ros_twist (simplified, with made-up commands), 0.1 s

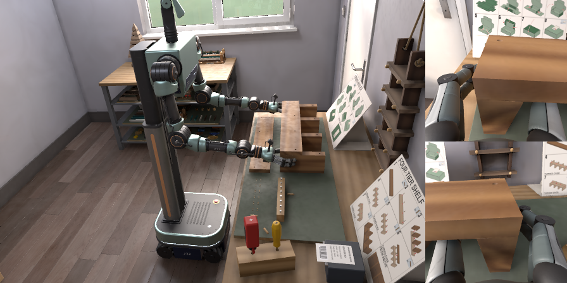R 643 -262 885, 98 -1 -19, -1 -100 0, 40, tips 0 -30 145, 12 28 147, -12 28 146. L 649 264 881, 98 0 -20, 0 -100 0, 40, tips 0 31 145, 12 -26 147, -12 -27 147. Base. Camera 612 -1600 1784, -21 83 -51, 98 19 -10

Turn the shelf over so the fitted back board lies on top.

right_twist: {linear: {x: -0.206, y: -0.004, z: 0.047}, angular: {x: 0.00, y: 0.00, z: 0.00}}
right_gripper: {position: 0.064}
right_thumb: {thumb_x: 0.000, thumb_y: -0.001, thumb_z: -0.009}
right_index: {index_x: 0.000, index_y: 0.000, index_z: 0.000}
right_middle: {middle_x: 0.000, middle_y: 0.000, middle_z: 0.000}
left_twist: {linear: {x: -0.058, y: 0.002, z: 0.007}, angular: {x: 0.00, y: 0.00, z: 0.00}}
left_gripper: {position: 0.053}
left_thumb: {thumb_x: 0.000, thumb_y: -0.014, thumb_z: 0.001}
left_index: {index_x: 0.000, index_y: 0.000, index_z: 0.000}
left_middle: {middle_x: 0.000, middle_y: 0.000, middle_z: 0.000}
cmd_vel: {linear: {x: 0.000, y: 0.000}, angular: {z: 0.00}}
